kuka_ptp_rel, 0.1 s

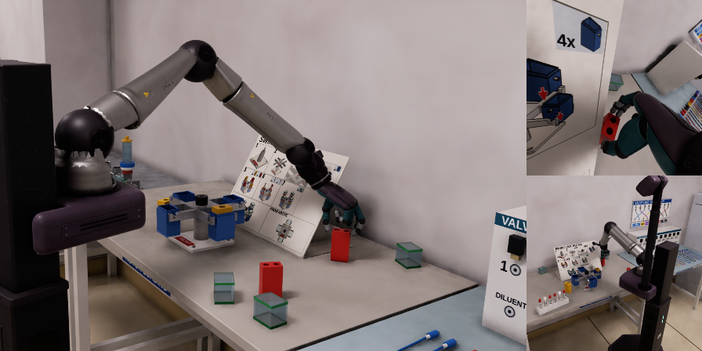R joints -1 65 -29 73 -7 20 68, 679 -236 90, 9 4 -99, 41 -91 0, 52, tips 15 13 124, 24 80 125, 7 80 125, -10 40 66, -21 39 60. Torso joints 754. Base. Camera -640 -1048 589, 75 62 -23, 64 -77 3

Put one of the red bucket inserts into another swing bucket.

GRIP(44.2)
SET_thumb({thumb_x 0.0, thumb_y -3.9, thumb_z 0.1})
SET_middle({middle_x 0.0, middle_y -1.4, middle_z 0.1})
SET_ring({ring_x 0.0, ring_y 1.0, ring_z 0.2})
